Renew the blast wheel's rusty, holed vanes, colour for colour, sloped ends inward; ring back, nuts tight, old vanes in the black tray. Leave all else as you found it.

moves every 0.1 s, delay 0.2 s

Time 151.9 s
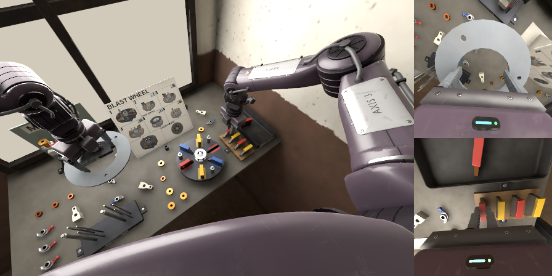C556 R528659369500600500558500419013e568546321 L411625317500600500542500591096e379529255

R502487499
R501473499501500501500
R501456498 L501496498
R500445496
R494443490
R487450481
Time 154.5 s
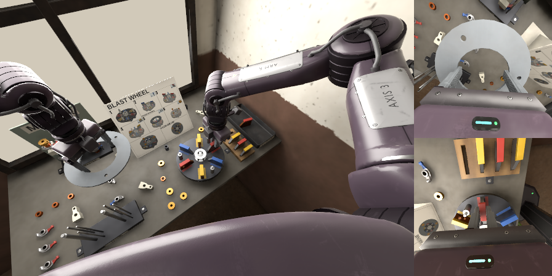C556 R509649345500600500558500419013e568540321 L411625317500600500542500591096e379529255

R502504499
R501504499500500500500
R501503499
R502501499
hold
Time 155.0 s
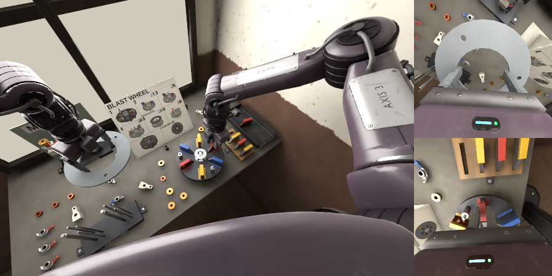C556 R509652345500600500558500419013e567541321 L411625317500600500542500591096e379529255

hold
R502500499500500500514
hold
hold
hold
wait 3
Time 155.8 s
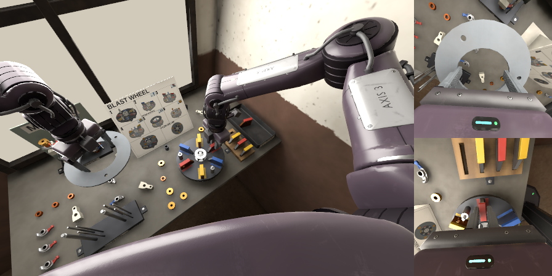C556 R509652345500600500558500419027e567541321 L411625317500600500542500591096e379529255

R500488498
R500473498
R494463494
R485460487
R473471478
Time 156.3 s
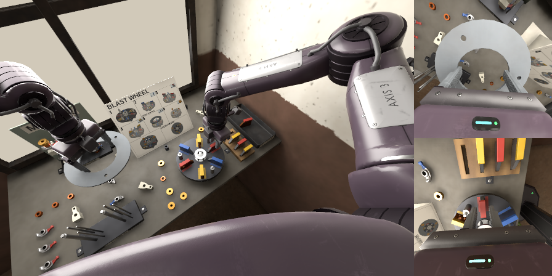C556 R508645345500600500558500418027e568536320 L411625317500600500542500591096e379529255

R462488471
R456499466
R455501466
R463510472
R474523479
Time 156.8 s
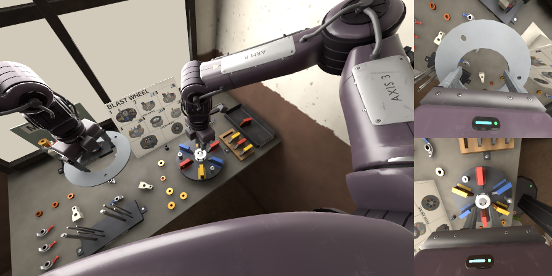C556 R491635333500600500558500419027e558533321 L411625317500600500542500591096e379529255

R487528488
R497527495
R501523499
R501518499
R501511499
